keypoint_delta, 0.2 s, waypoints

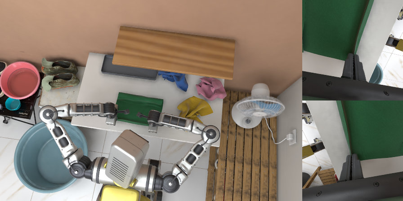R -12 1514 378, 0 100 3, 15 -3 99, 2. L -241 1515 422, 1 100 4, -15 4 -99, 2. Base. Camera 2320, -2 94 33, 100 2 0

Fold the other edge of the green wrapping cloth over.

R500482501503500514502499505 L501482500502500514500499505 B500500500
